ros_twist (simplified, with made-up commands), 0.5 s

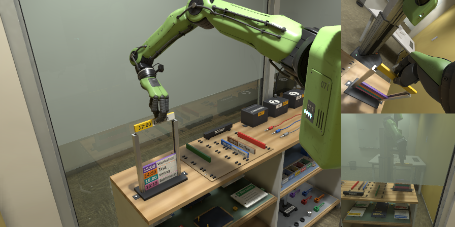R 446 -423 277, 12 17 -98, -53 84 8, 3, tips 15 38 125, 24 56 125, 7 57 126, -10 39 57. Base. Camera 402 494 698, 0 -91 -41, -100 3 -7

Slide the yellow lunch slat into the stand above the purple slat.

twist: {linear: {x: 0.000, y: 0.000, z: -0.036}, angular: {x: -0.04, y: -0.02, z: 0.00}}
gripper: {position: 0.000}
thumb: {thumb_x: 0.000, thumb_y: 0.000, thumb_z: 0.000}
index: {index_x: 0.000, index_y: 0.000, index_z: 0.000}
middle: {middle_x: 0.000, middle_y: 0.000, middle_z: 0.000}
ring: {ring_x: 0.000, ring_y: 0.000, ring_z: 0.000}
cmd_vel: {linear: {x: 0.000, y: 0.000}, angular: {z: 0.000}}
